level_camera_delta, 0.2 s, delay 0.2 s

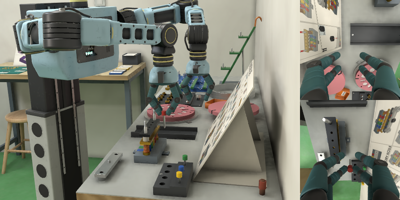R 34 326 1120, 1 100 -1, 97 -1 -22, 22, tips 19 -19 131, 19 19 131, -19 13 130, -19 -13 130. L 162 351 1368, 0 100 0, -98 0 22, 44, tips 18 30 131, 19 -30 131, -19 -30 131, -19 30 131. Base. Camera 1302, -1 25 97, 100 4 0

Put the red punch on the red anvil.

R468496592501500501499t500500499i500500500m500495498r500505498 L500500500500500500499t500499500i500500500m500500500r500499500 B500500500
